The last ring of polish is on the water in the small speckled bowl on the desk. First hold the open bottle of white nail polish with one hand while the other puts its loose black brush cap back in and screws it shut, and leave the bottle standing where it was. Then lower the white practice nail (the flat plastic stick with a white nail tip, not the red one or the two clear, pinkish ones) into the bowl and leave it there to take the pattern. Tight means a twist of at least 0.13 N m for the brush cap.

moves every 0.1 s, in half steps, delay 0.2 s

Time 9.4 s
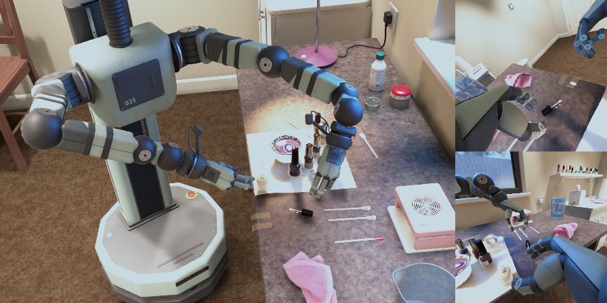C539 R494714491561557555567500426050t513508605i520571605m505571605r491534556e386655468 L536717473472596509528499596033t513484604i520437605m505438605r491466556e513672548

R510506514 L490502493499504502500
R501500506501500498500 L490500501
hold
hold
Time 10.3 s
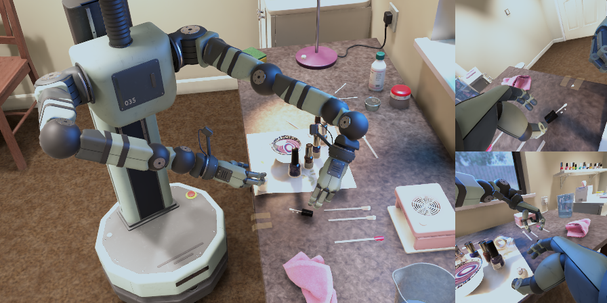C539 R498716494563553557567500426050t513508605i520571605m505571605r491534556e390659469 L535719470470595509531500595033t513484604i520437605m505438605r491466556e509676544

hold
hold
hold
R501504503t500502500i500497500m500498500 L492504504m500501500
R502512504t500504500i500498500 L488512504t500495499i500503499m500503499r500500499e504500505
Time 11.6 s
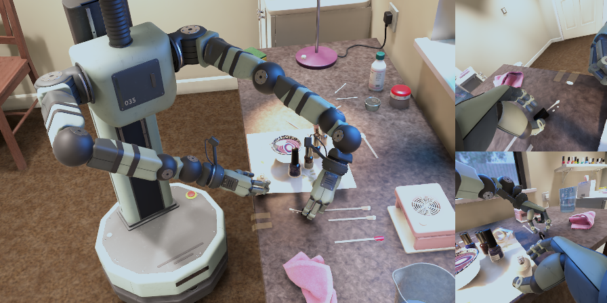C539 R502727496563553557567500426045t512510605i520568605m505568605r491534556e396668470 L531731470471595511533500594028t513481604i520440605m505440605r491466555e510677545

R499502502
hold
L495498504
Rt500502500i500498500m500498500 Lt500498500i500501500m500501500
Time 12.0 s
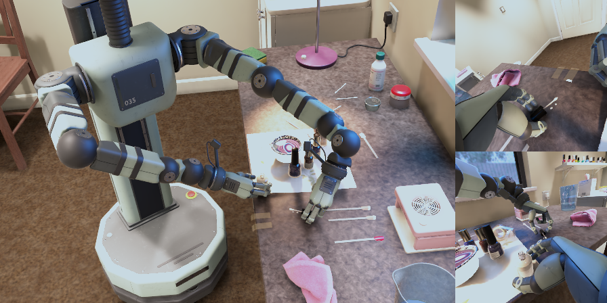C539 R502729496563553557567500426045t512510605i520568605m505568605r491534556e397669470 L531732470471595511533500594030t513482604i520440605m505439605r491466555e510678545

Rt500505500i500495500m500495500 Lt500494500i500504500m500504500
Rm500495500
Rt500505500i500495500m500495500 Lt500495500i500504500m500504500
Rt500504500i500495500m500495500 Lt500496500i500504500m500504500
Rt500504500i500495500m500495500 Lt500497500i500504500m500504500
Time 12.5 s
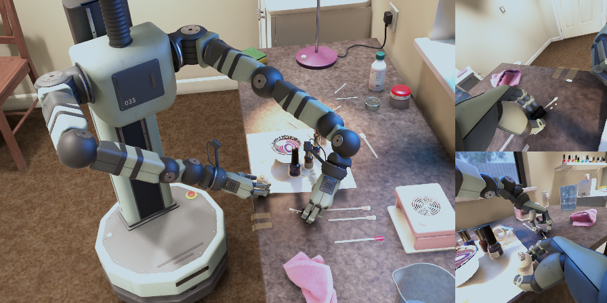C539 R502729496563553557567500426035t513515605i520563606m505563605r491534556e397669470 L531732470471595511533500594020t513476604i520443605m505443605r491466555e510679545

Rt500504500i500494500m500495500 Lt500496500i500504500m500504500
Rt500504500i500494500m500495500 Lt500496500i500504500m500504500
Rt500500499i500499500m500495500 Lt500501500i500499500m500505500
Rm500495500 Lt500494498i499502499m500502499
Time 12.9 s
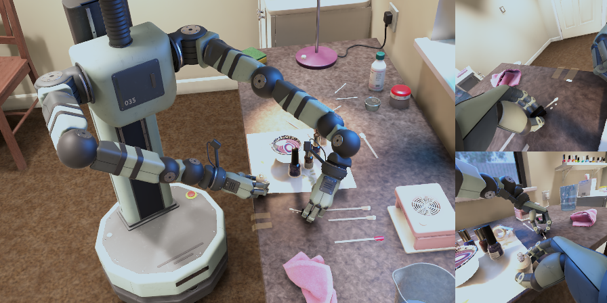C539 R502729496563553557567500426026t513518605i520558606m505557605r491534556e397669470 L531732470471595511533500594014t513474605i520447605m505447605r491466555e510679545

Rt500506499i500496499m500499499 Lt501487496i499505498m500504498r500500498
Rt501514498i500492498m500497498r500500498 Lt501481494i499508498m500505497
Rt502519496i499490498m500494497 Lt501483494m500506497r500500497
Rt502519495i499490497m500492497r500500497 Li499508498m499508497
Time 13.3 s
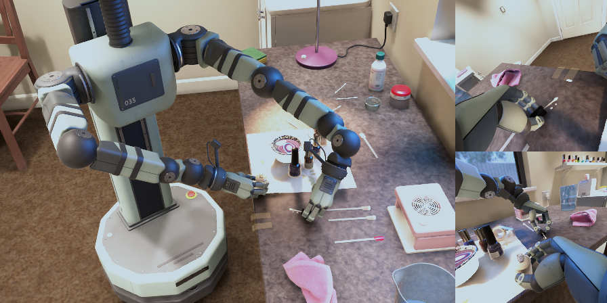C539 R502729496563553557567500426024t512519604i520557606m505555605r491534555e397669470 L531732470471595511533500594012t513472604i520448605m505448605r491466554e510679545

Ri498489497 Li499509497r500500498
Rr500500498 Lr500500498
Rr500500498
Rr500500498 Lm500508496r500500498
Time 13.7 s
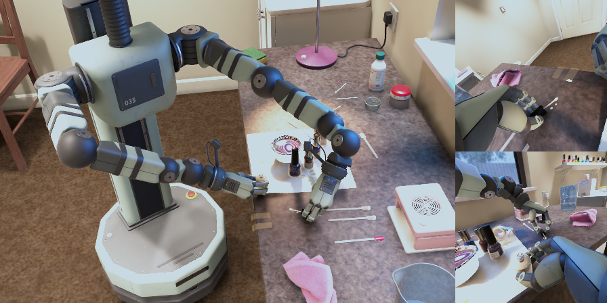C539 R502729496563553557567500426023t512520604i520556606m505555605r491534552e397669470 L531732470471595511533500594011t513471604i520448605m505448605r491466551e510678545

hold
Rt502521494i498488496m499491496r500500498 Lr500499498
Rt503527490i498485495m499488494r500501498
Rt504528490i498484495m499487495r500501498
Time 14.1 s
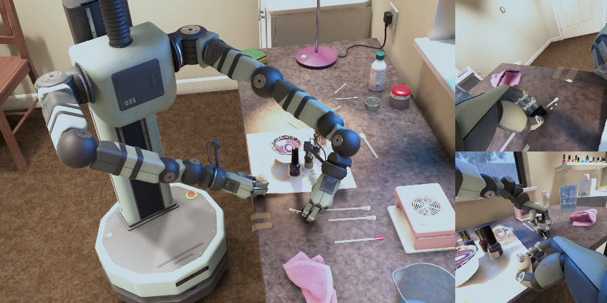C539 R502729496563553557567500426023t512520604i520556605m505555605r491534549e397669470 L531732470471595511533500594011t513472604i520448605m505448605r491465549e510679545

Rt504529490m500487495 Lt502484494r500499498
Rr500501499
Rm500487494r500501499
hold
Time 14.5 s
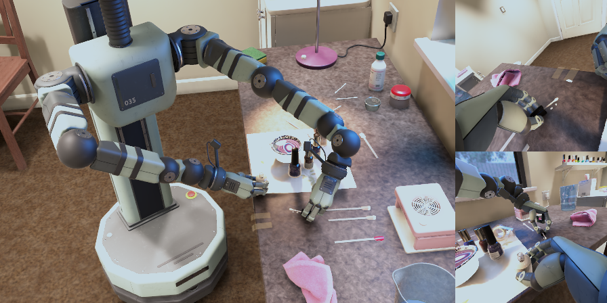C539 R502729496563553557567500426022t513520605i520556606m505555605r491535548e397669470 L531732470471595511533500594011t513472604i520448605m505448605r491464547e510679545

hold
L495492504
R499496502 L494486506498500499500
R499494502 L494476506497502498500
R496492502 L493468507496502495500
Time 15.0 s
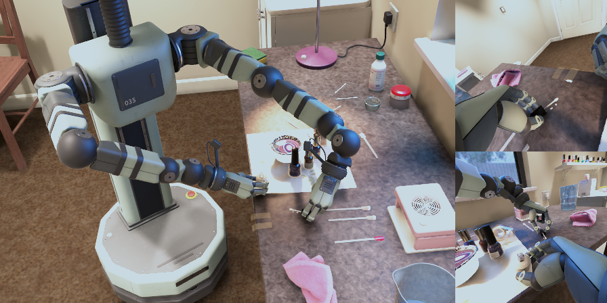C539 R502729496563553557567500426022t513520605i520556606m505555605r491536547e397668470 L531731470471595511533500594011t513471604i520448605m505448605r491464547e511677545

R497492501e498502499 L488462511492506490500
R497490501e497502498 L482458517486508486500e504458508
R497488501e498500499 L477460520481512482500e499412519
R500486500500498500500 L472464527479516481500
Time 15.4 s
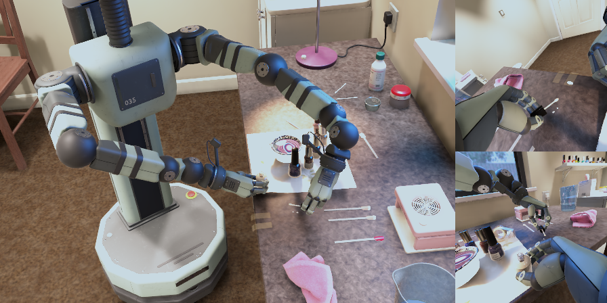C539 R502727496563553557567500426022t513520605i520556606m505555605r491536547e396668470 L530724471477597506536503593011t513471604i520448605m505448605r491464547e513666548

R497480501 L473460530475514476500
R497482501500496500500 L474466528478514475500
R500484500500496500500 L476468525480514477500
R501482498500494500500 L479468524478514478500
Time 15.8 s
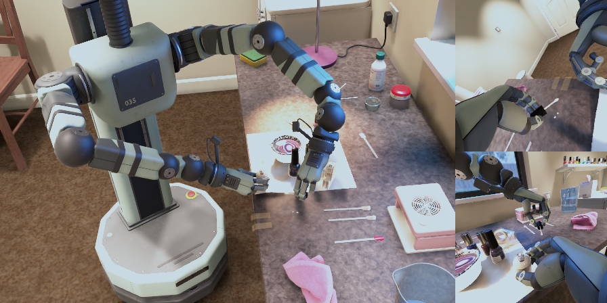C539 R502724497561553559569500428022t513520605i520556606m505555605r491536547e395666470 L525716476494599489548512587011t513471604i520448605m505448605r491464547e508641553

R502480501500492500500 L479468524478514478500
R503478499500492500500 L479466524478514475500
R503480499500490500500 L479466524478514475500
R503480499498490499500 L477468523477514477500
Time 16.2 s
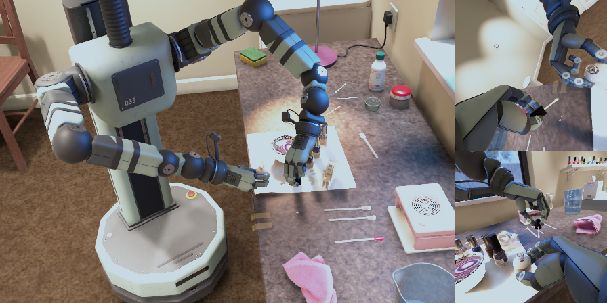C539 R503720497558553562573500431022t513520605i520556606m505555605r491536547e395663470 L522709481510596472559517579011t513471604i520448605m505448605r491464547e502628557

R504478501498488499500 L477470523478514478500
R506478499500488500500 L479468524480514477500
R506480499500488500500 L479468524478514475500
R504480501500486500500 L479468524478516475500
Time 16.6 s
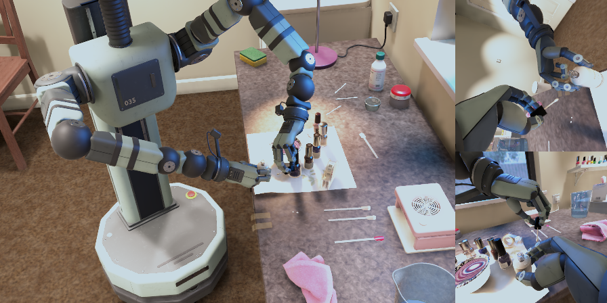C539 R504716496553553566578500437022t513520605i520556606m505555605r491536547e396661471 L519703485521588457568519571011t513471604i520448605m505448605r491464547e496620561

R504478501501486498500 L480470523477516477500
R506478499501486498500 L480470523477514477500
R504480501500488500500t503530489i498482495m499485494 L480470523477514477500
R503482499500488500500 L482468524478514475500
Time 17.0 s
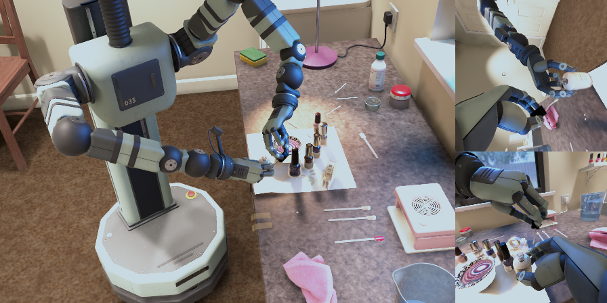C539 R505712496545553572585500447022t513520605i520556606m505555605r491536547e397660471 L514695490531572437580516558011t513471604i520448605m505448605r491464547e493615566

R503484499500490500500 L482468524478514475500
R503486499500492500500 L480470523477514477500
R502486501500492500500t504531488i497482493m501484493 L480470523477514477500
R502488501500492500500 L483472522477514477500
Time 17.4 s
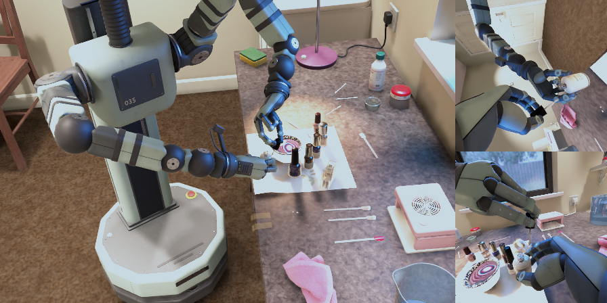C539 R506709496540553575588500453022t512520605i521556606m504554606r491536547e398659472 L511688494534556425587511548011t513471604i520448605m505448605r491464547e493612572

R500490500500494500500 L482478519480514479500
R500492500500496500500 L484486516483512482500
R500494500 L489496512487508487500
R498496499500498500500 L492506509491504492500
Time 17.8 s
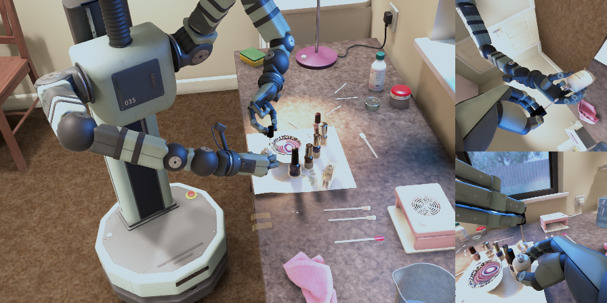C539 R507706496536553577591500458022t512520605i521555606m507554606r491536547e399658473 L508683498534537414593503538011t513471604i520448605m505448605r491464547e495612577

R497496501 L495510504
L496510502
hold
hold
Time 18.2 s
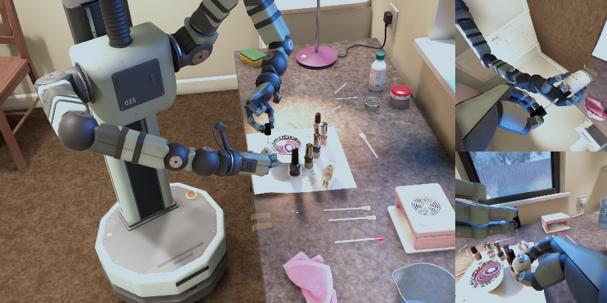C539 R507706496535553577591500459022t512520605i521555606m507554606r491536547e400658473 L507684499533531411594501535011t513471604i520448605m505448605r491464547e498614577

L497500501
hold
L497498501501500498500
L494498501502500497500t502485495r500499500
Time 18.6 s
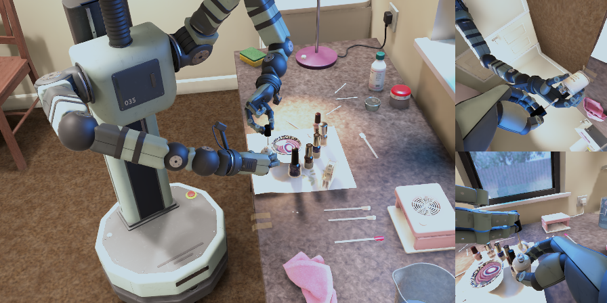C539 R507706496535553577591500459022t512520605i521555606m507554606r491536547e400658473 L507684499533531411594501535011t513471604i520448605m505448605r491464547e498614577

L492500502505500496500
L490502501508500496500
L490504501509500497500
L492506502508500496500
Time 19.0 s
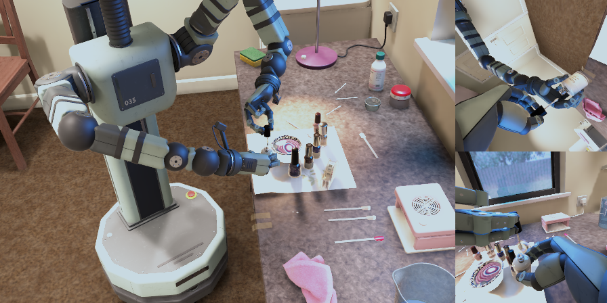C539 R507706496535553577591500459022t512520605i521555606m507554606r491536547e400658473 L506685499534533412594498535011t513472604i520448605m505448605r491463547e495612576

L493506503505500496500
L494504501504500498500
L497506501
L499508502
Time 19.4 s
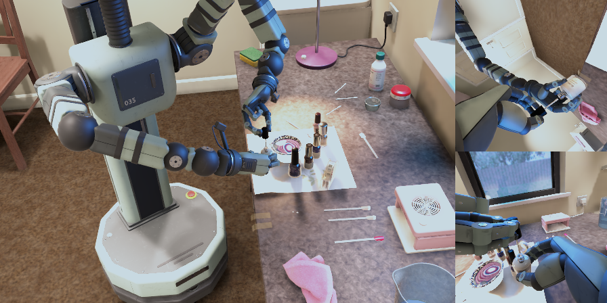C539 R507706496535553577591500459022t512520605i521555606m507554606r491536547e400658473 L505686499535537414593493535011t513472604i520448605m505448605r491463547e493611575

L499508502
L497506501
L497504501
hold
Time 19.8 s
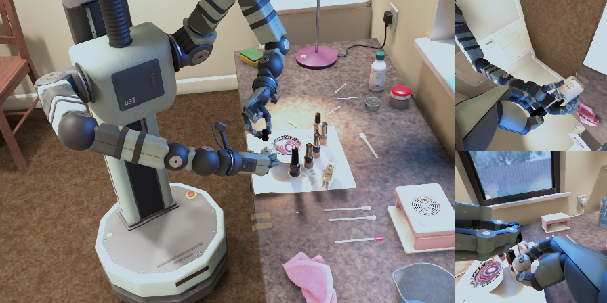C539 R507706496535553577591500459022t512520605i521555606m507554606r491536547e400658473 L505688500535537414593493535011t513472604i520448605m505448605r491463547e494612574

hold
hold
hold
L496498502
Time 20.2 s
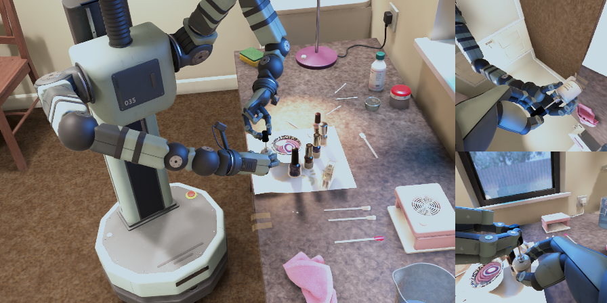C539 R507706496535553577591500459022t512520605i521555606m507554606r491536547e400658473 L505689499535537414593493535011t513472604i520448605m505448605r491463547e494612574

hold
L494496501
hold
hold
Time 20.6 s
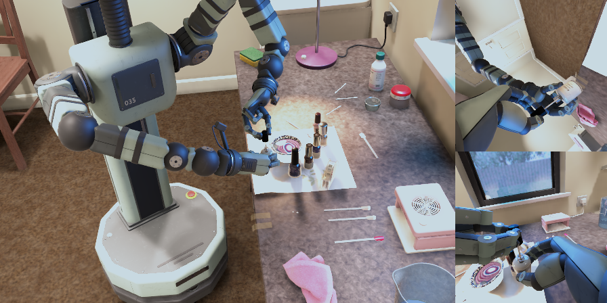C539 R507706496535553577591500459022t512520605i521555606m507554606r491536547e400658473 L505689500535537414593493535011t513472604i520448605m505448605r491463547e494612574

hold
L499504502
L498510503
L498514503
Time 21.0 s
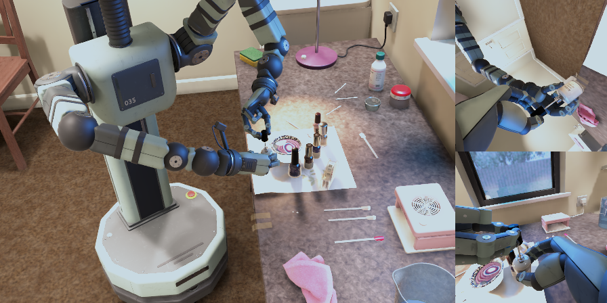C539 R507706496535553577591500459022t512520605i521555606m507554606r491536547e400658473 L505689500535537414594493535011t513472604i520448605m505448605r491463547e494612574

L499518502
L499518502
L499516502
L499514502
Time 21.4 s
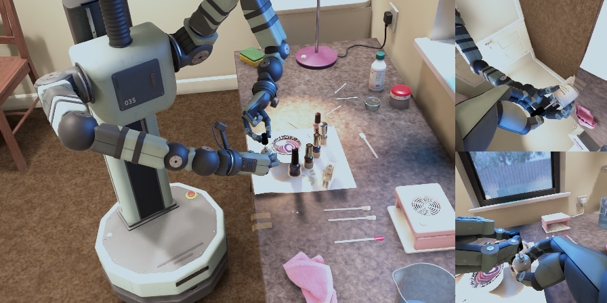C539 R507706496535553577591500459022t512520605i521555606m507554606r491536547e400658473 L505692500535537414594493535011t513472604i520448605m505448605r491463547e497615572

L499510502
L496510502
L496508502
L499508502
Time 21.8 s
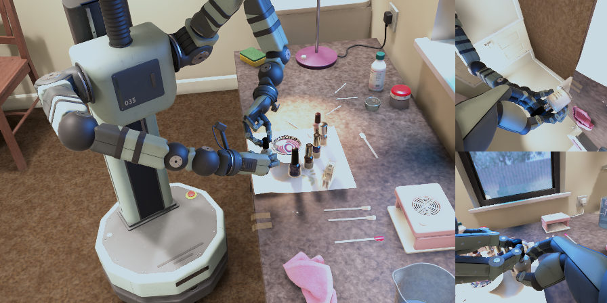C539 R507706496535553577591500459022t511520605i521555606m507554606r491536547e400658473 L505696500535536414593493535011t513472604i520449605m505448605r491463547e499617571

L499506502
hold
L497500501
hold
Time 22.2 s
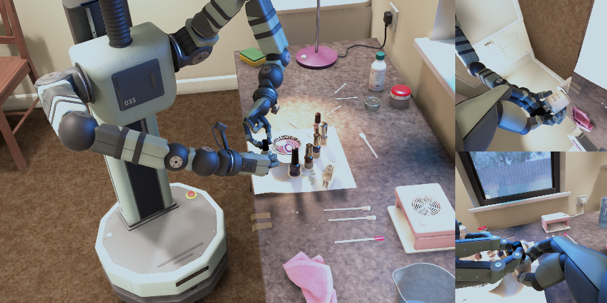C539 R507706496535553577591500459022t510520605i521555606m507554606r491536547e400658473 L505697500535537414593493535010t513472604i520449605m505448605r491463547e500618571

Lt501490497i498505499m500505498
hold
hold
hold
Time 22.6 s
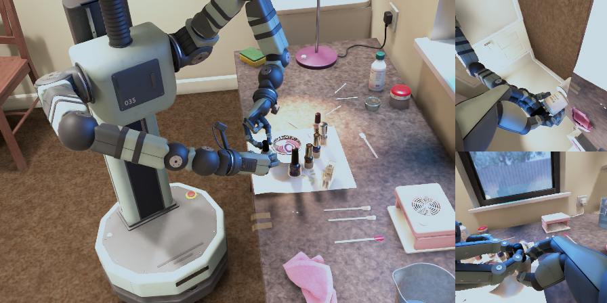C539 R507706496535553577591500459022t511520605i521555606m507554606r491536547e400658473 L505697500535537414593493535011t513472604i520449605m505448605r491463547e500618571

hold
Lt501492497i500504498m500504498
Lt500497499i500501499m500501499
Lt500501500i500499500m500499500
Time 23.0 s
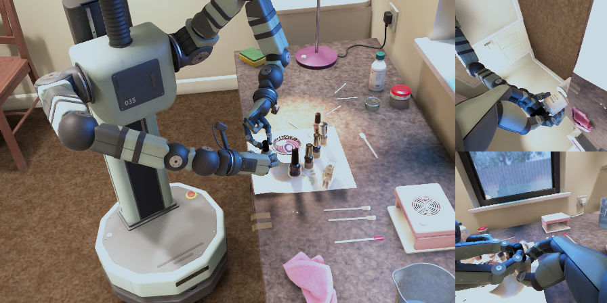C539 R507706496535553577591500459022t511520605i521555606m507554606r491536547e400658473 L505697500535537414593493535011t513472604i519449605m505448605r491463547e500618571

hold
Lt500501500i500499500m500499500
Lt500501500
Lt500503500i499497500m500497500
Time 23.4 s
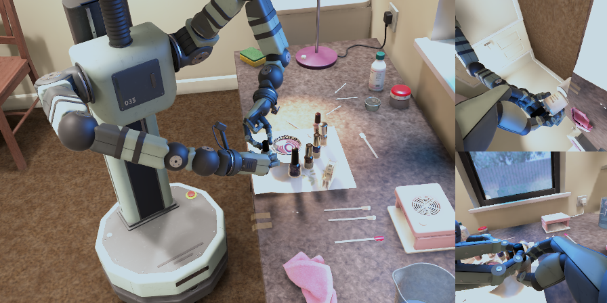C539 R507706496535553577591500459022t511520605i521555606m507554606r491536547e400658473 L505697500535537414593493535014t513473604i519447605m505446605r491463547e500618571

Lt500503500i499497500
Lt500503500i500497500r500501502
Lt500502500r500501503
Lt500502500i501498500r500502505
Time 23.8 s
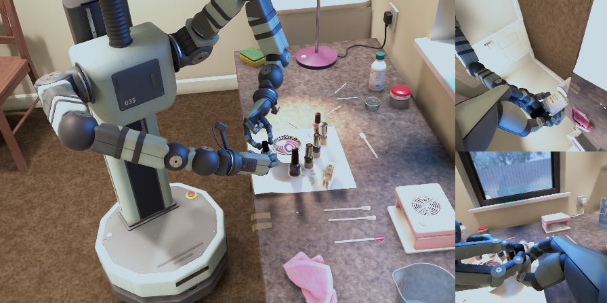C539 R507706496535553577591500459022t511520605i521555606m508554606r491536547e400658473 L505697500535537414593493535019t513476604i519444605m505444605r491463547e500618571

L497498501502498501500t500505500i501495500m500496500r500502505
L497496501504494505500t500506500i500494500m500494500r500501504
L496494499510488509500t500505500i500496500r500500503
L496494499515482513500t500503500r500500502
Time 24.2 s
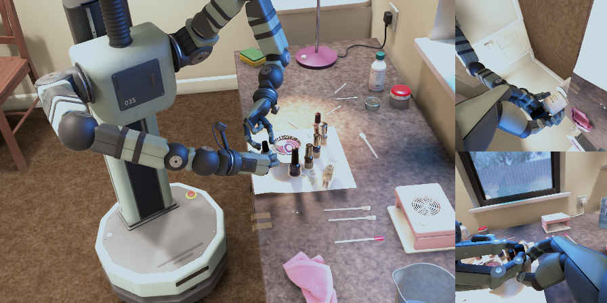C539 R507706496535553577591500459022t511520605i521555606m508554606r491536547e400658473 L505697500535538415593494536026t513480604i520440605m505441605r491466552e499617571

L494492498516478516500
L495490497518476517500r500500501
L497492498519474518500
L497494498518472517500
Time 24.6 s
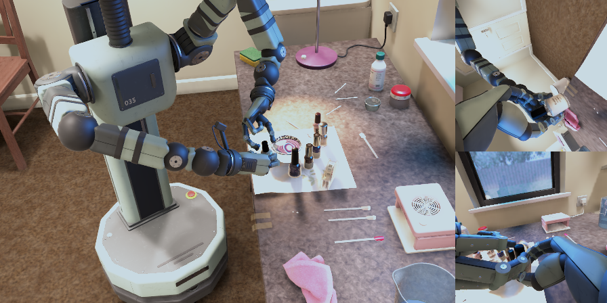C539 R507706496535553577591500459022t511520605i521555606m508554606r491536547e399658473 L505696500542551425588499548033t512484604i520438605m505437605r491466555e490611569

L495494497516470516500
L495494497514468514500
L497494498513468516500
L498494496515468517500
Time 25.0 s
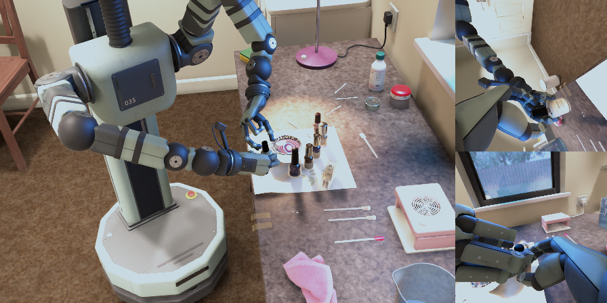C539 R507706496535553577591500459022t511520605i521555606m508554606r491536547e400658473 L505696500550567445573501568034t512484604i520438605m505437605r491466555e476607567

L498494496513468516500
L498496496512468515500
L499496497510468517500
L498496499508468517500e472498498
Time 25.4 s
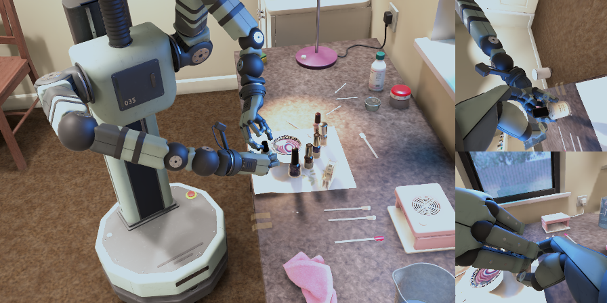C539 R507706496535553577591500459022t511520605i521555606m508554606r491536547e400658473 L505695499552577463557502582034t512484604i520438605m505437605r491466555e462605563

L498496499506468516500e486494507
L498496499505466518500e495494511
L501496498503466517500e496496509
L501498498503466517500e502498508
